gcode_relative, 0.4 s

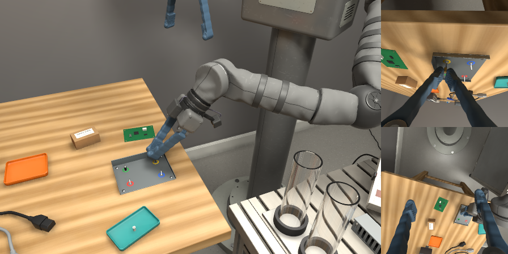R 396 -125 283, 0 0 -100, 0 100 0, 124. L 615 -48 36, 53 -37 -76, 59 81 1, 4. Camera 1004 431 561, -60 -54 -59, -67 75 0

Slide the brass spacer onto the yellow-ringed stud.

T2 G91 G1 X0.1 Y1.1 Z2.5 A-1.3 B-0.9 C0.0 S0.0
